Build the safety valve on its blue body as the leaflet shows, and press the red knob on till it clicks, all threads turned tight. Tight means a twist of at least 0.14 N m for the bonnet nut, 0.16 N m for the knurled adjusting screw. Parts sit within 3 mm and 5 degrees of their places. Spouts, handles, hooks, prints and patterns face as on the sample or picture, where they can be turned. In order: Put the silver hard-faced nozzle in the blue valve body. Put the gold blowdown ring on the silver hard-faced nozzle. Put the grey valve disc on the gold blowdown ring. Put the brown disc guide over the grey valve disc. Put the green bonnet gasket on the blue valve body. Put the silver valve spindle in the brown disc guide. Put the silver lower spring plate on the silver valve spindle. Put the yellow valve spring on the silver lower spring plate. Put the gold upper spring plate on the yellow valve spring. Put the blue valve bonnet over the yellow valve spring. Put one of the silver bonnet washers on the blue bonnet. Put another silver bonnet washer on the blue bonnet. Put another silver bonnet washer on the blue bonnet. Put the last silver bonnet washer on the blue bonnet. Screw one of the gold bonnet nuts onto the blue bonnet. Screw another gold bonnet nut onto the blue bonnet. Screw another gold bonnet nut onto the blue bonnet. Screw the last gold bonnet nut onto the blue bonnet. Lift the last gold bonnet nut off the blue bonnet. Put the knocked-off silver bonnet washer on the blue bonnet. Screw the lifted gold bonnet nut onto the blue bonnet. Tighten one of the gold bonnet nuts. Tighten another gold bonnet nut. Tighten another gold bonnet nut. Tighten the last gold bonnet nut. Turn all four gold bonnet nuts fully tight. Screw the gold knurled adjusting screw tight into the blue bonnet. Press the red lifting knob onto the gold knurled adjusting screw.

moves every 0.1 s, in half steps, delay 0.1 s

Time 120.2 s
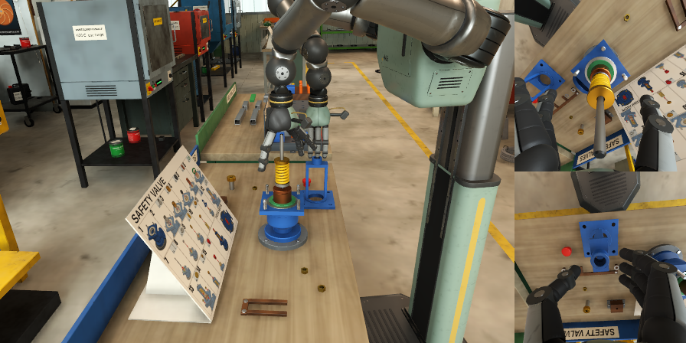C525 R542620552500600500491500400058t500461645i523537647m500537646r477537647e520509609 L511606498500600500423500436126t500573646i523398629m500425647r477397629e534500435

R504522499t500505500i500495500m500495500r500495500 L506488489t500494500m500508500
R504534499t500505500i500495500r500495500 L507484479t500490500m500510499
R504538499t500505500i500495500m500495500r500495500 L509488469t500489500m500510499
R504538499t500505500i500495500m500495500r500495500 L513494456t500491499m500510499e519492468
R504532499t500505500i500495500m500495500r500495500 L516502445t500492500m500510500
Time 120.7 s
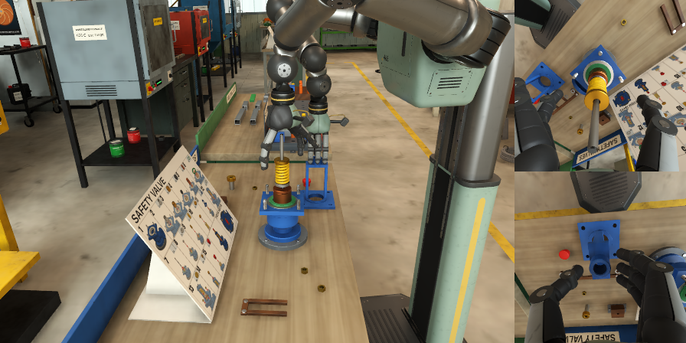C525 R543627552500600500491500400049t500465645i523532647m500532647r477532647e518515608 L513603494500600500423500436111t500566645i523398629m500437647r477397629e537498431

R501520499t500505500i500494500m500495500r500495500 L518510438t500494500m500510500
R503508500t500505500i500495500m500495500r500495500 L521520430t500494500m500511500
Rt500505500i500495500m500495500r500495500 L522524428t500493499m500511498
Rt500505500i500494500m500495500r500495500 L522528428t500493499m500512493
Rt500505500i500494500m500495500r500495500 L521530430t500492499m500512489e532518455
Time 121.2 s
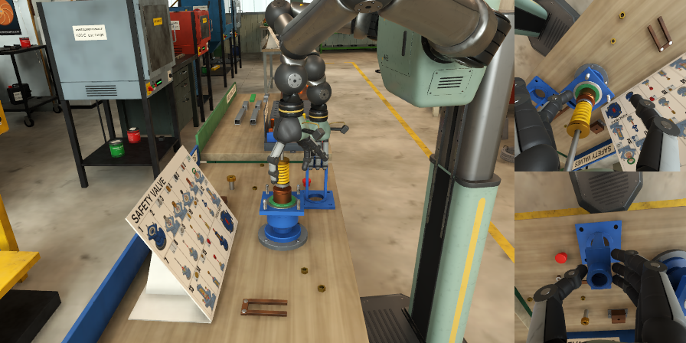C525 R543632552500600500491500400035t500472645i523524647m500525647r477524647e517519607 L517607476500600501423500436085t500556645i523398629m500453646r477397629e545500416

Rt500501500i500499500m500495500r500495500 L521532432t500492499m500511486e535522452
Rt500508498i500495499m500497499r500496499 L520532434t500491496m500510490e538542447
R501500501t500525490i500487495m500489496r500488496 L521536432t500491493m500509495e540546447
Rt500538480i500479491m500481492r500480492 L520536434t500491490m500510498e542544451
Rt500541476i500476490m500478491r500477491 L520536434t500490488m500505500e546548453
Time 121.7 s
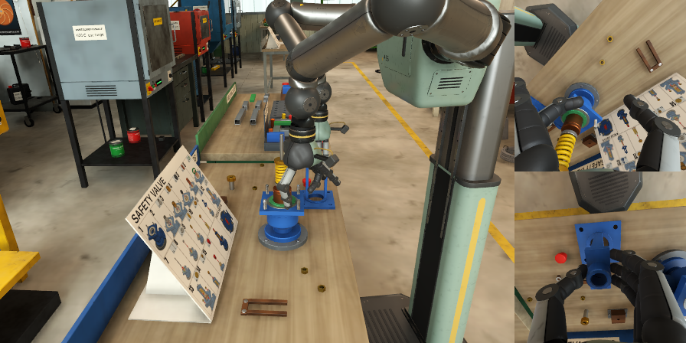C525 R543632552500600500491500400029t500474645i523521647m500521646r477521647e517519607 L521616457500600501423500436055t500543642i523398629m500471631r477397629e555509402

R501496501 L520536434t500490490m500505500e549548456
R501494501r500477491 L520538434t500491494e552548458
R501486501 L520540434t500493498e549538467
R500472500 L519540437t500494500e544530474
R497452500501496501500 L519538440t500494501e544534477
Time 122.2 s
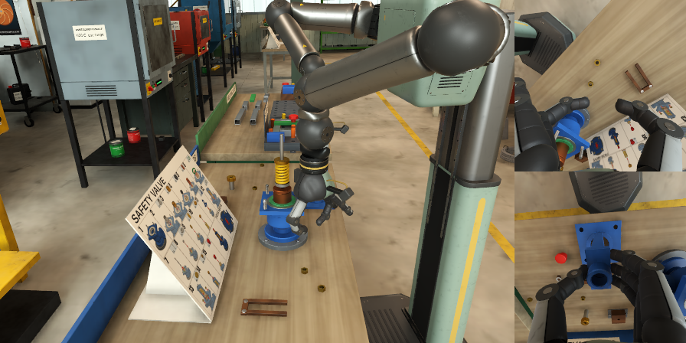C525 R543632552500600500491500400027t500476644i523521646m500521646r477521647e517519607 L526627439500600501423501436034t500529628i523398629m500478631r477397629e569521389

R490430501501490501500 L521538438t500495499i500501501m500504498r500501501e544534480
R483408500500482500500 L521538441t500499500i500500499m500501500r500501500
R473406498500474500500 L516536448i500500499m500501500
R466414497500468500500e528438517 L513532459t500499501i500499499m500498501r500499499e521524490
R462422495500464500500e525444512 L510530468t500499500r500498498e514524495
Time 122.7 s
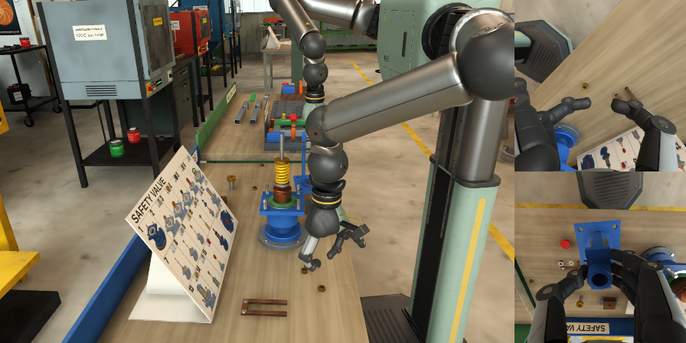C525 R538613551500600500507500400027t500476644i523521647m500521646r477521647e523502613 L530639421500600501423501436027t500525629i523398629m500480630r477401632e583530383

R463428491500464500500e523452506 L507524479
R466432488500464500500e523456500 L506520486r500496496
R471438487499464501500e523460498 L506514492r500496496
R473440487500464503500e517466497 Lr500497498
R473438487501462501500e514466492
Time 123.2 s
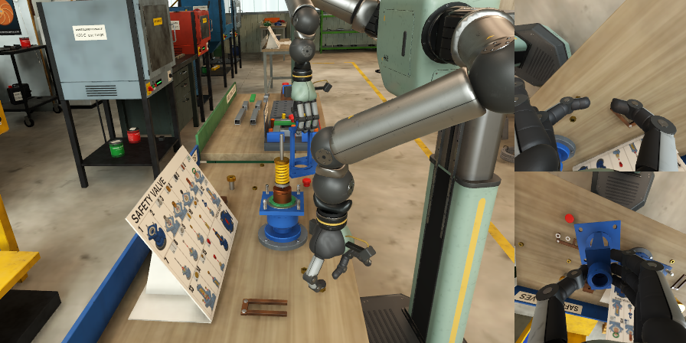C525 R529598549501600500537500407027t500476644i523521647m500521646r477521647e527493614 L531645416500600501423501436027t500524629i523397629m500479631r477401632e584532383

R475442485500464500500e516466490 Lr500496497
R476444484500464500500e514470486 Lr500498498
R478444483500464500500e513470485
R476442481500462500500e513468482 Lr500499499
R478442480500464500500e513468479
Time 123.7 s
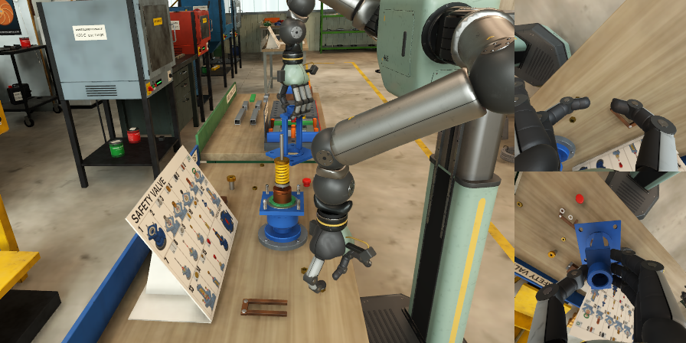C525 R521585544501600500567500426027t500476644i523521647m500521646r477521647e531485612 L531645416500600501423500436028t500524629i523397629m500479631r477399631e584532383

R481442477499464501500e513470479
R481440477499464501500e515470475
R481440477501464501500e513470471
R479436473501464501500e515468466
R481434466499464501500e516466462
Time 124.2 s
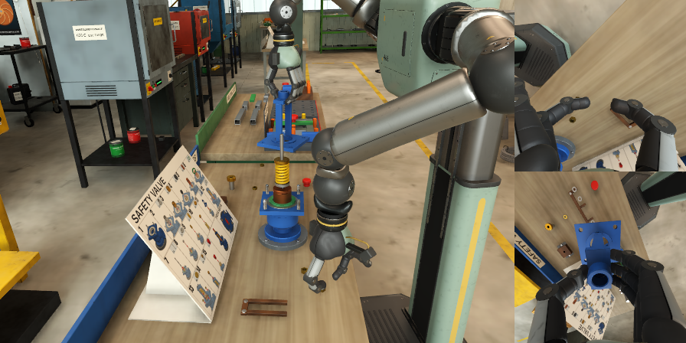C525 R515571538501600500588500453027t500476644i523521647m500521646r477521647e534477606 L532645416500600501423500436028t500524629i523397629m500479631r477398630e584532383

R481430460499462501500e519464456
R481426454500464500500e519464448
R482422450500468500500e521464438
R485420442500474500500t500539478i500476490m500477491r500476490e524464430
R491424433499486501500e527466421
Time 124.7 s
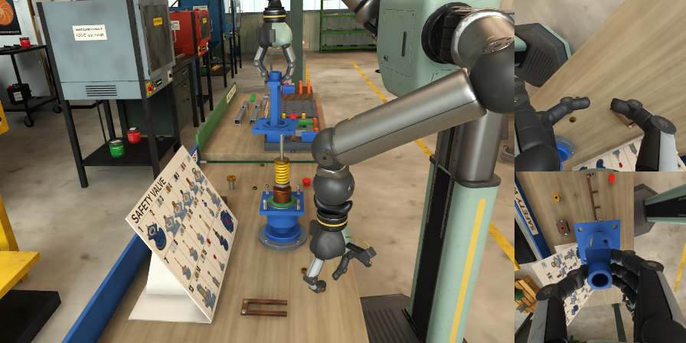C525 R509554526501600500599499485027t500476644i523521647m500521646r477521647e539468594 L531645416500600501423500436028t500524629i523397629m500479631r477398630e584532383

R498432424e537466412
R508444417e537474406
R517470420e520492417
R525504428e501510432
R523538452e484522457
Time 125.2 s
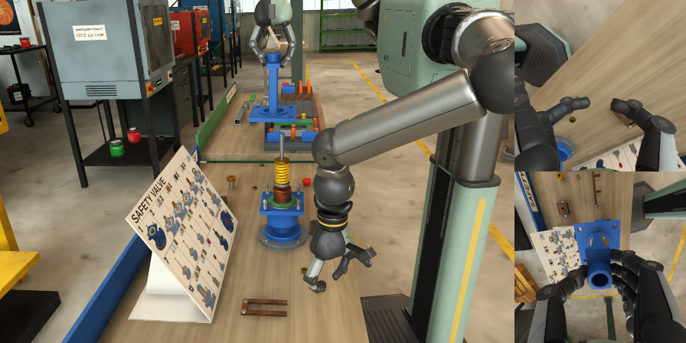C525 R508541504500600500600500491027t500476644i523521647m500521646r477521647e546461572 L532645416500600501423500436028t500524629i523397629m500479631r477398630e584532383

R514554480e473528481
R507558502499500501500e470528495
R503560509e472530497
R506548506e477524494
R506530503e485518493
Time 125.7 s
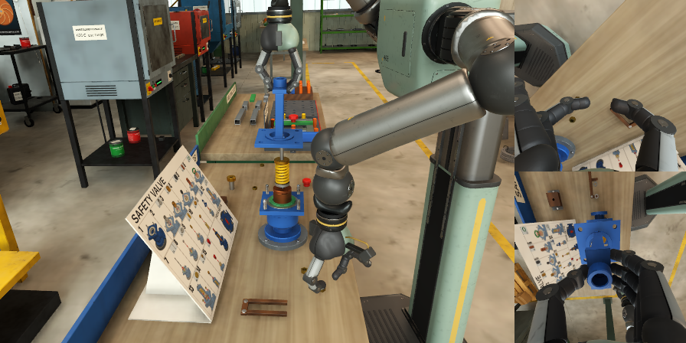C525 R511557498500600500600500491027t500476644i523521647m500521646r477521647e539469568 L531645417500600501423500436028t500524629i523397629m500479631r477398630e584532383

R506512500e492510494
Re499504496
R504490504
hold
hold
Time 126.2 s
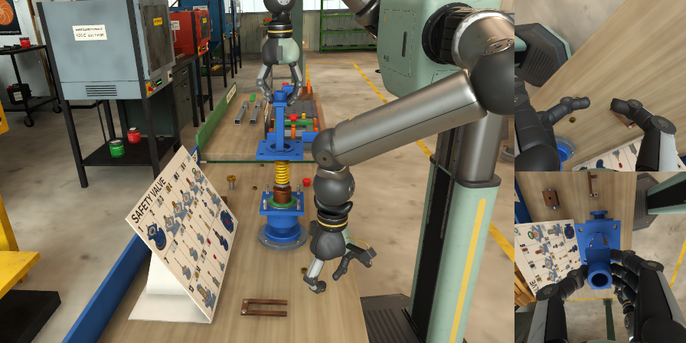C525 R511563497500600500600500491027t500476644i523521647m500521646r477521647e536472568 L532645416500600501423500436028t500524629i523397629m500479631r477398630e584532383

hold
hold
R504488504 L503498503
hold
hold
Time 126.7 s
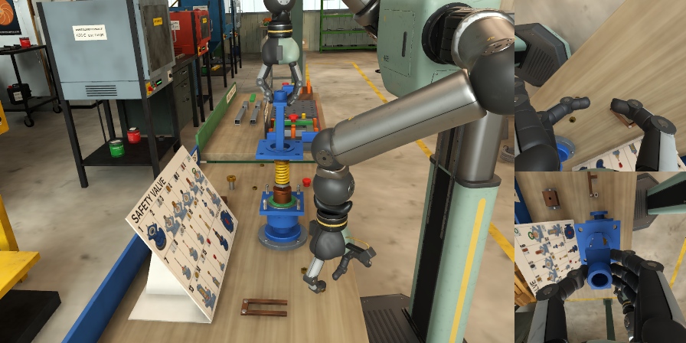C525 R511563498500600500600500491027t500476644i523521647m500521646r477521647e536471568 L531645416500600501423500436028t500524629i523397629m500479631r477398630e584532383

R504488504
R504488504 L503496503
R504490504
R504500504499498499500
R504514504499498496500
R504526504
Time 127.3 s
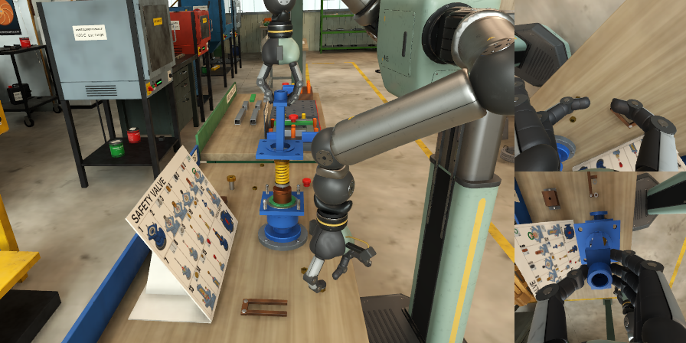C525 R511564498501600500600499492027t500476644i523521647m500521646r477521647e536472568 L532645417500600501423500436028t500524629i523397629m500479631r477398630e584532383

R504534504e486520491
R504542504e485522490
R506546503e482526490 L503498503
R506546503e482528490
R506538503e486524488
